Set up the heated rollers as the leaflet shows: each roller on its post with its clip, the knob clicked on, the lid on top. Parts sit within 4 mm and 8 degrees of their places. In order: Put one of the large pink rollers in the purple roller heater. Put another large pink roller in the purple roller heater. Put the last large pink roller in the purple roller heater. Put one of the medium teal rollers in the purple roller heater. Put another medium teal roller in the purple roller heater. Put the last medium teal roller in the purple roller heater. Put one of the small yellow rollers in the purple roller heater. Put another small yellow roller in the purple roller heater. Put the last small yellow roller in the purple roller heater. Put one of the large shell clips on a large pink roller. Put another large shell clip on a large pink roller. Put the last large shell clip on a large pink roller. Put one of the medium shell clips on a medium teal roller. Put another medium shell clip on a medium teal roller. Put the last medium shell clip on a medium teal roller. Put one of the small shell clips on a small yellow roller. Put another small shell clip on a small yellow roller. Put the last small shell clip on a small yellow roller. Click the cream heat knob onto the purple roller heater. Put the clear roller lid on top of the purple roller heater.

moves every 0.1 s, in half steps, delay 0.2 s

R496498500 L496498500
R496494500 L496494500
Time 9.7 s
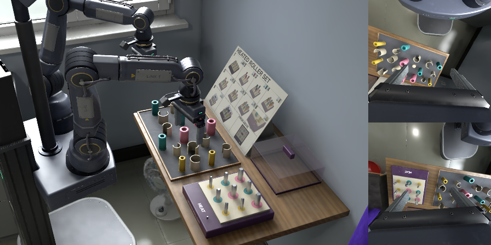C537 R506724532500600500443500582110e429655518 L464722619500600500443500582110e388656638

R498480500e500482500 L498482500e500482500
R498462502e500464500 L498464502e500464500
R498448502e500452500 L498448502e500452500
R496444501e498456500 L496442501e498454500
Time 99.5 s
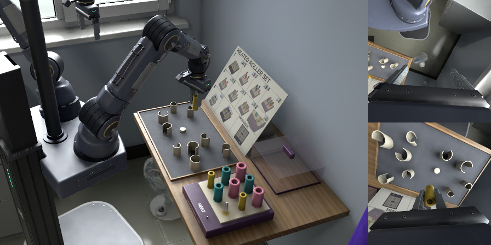C537 R515753613500600500429500570024e483648557 L406700663500600500438500578110e332642637

R521494384498512500500
R522494380498514500500
R522492382500512500500
R521492384500512500500
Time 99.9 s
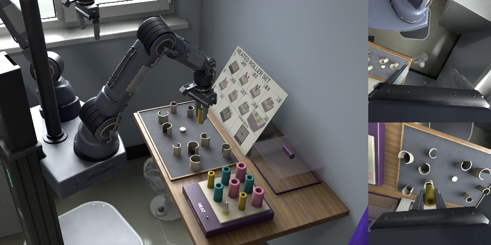C537 R520752589500600501435500576024e479644542 L406700663500600500438500578110e332642637

R522494382500512500500
R520494380498514500500
R519494386498512500500
R522492382500512500500
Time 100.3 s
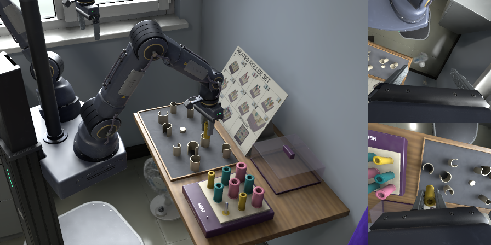C537 R524751564500600501442500581024e475641531 L406700663500600500438500578110e332642637

R521494384500512500500
R522494382500512500500
R519494384498512500500
R519492384498514500500
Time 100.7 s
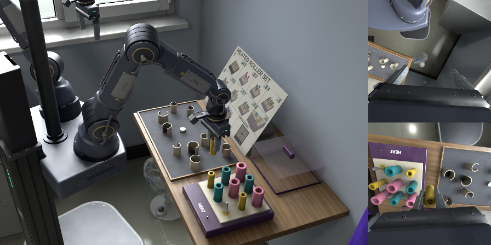C537 R529749540500600501449499586024e471640524 L406700663500600500438500578110e332642637

R522492382500514500500
R521496384500512500500
R519502388500510500500
R516514401498510500500
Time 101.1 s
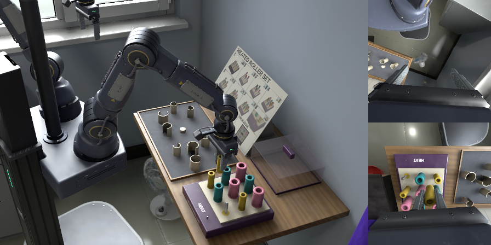C537 R534748517500600501458499591024e472642520 L406700663500600500438500578110e332642637

R514524425498508500500
R508526459
R501520482500502498500
R498510498
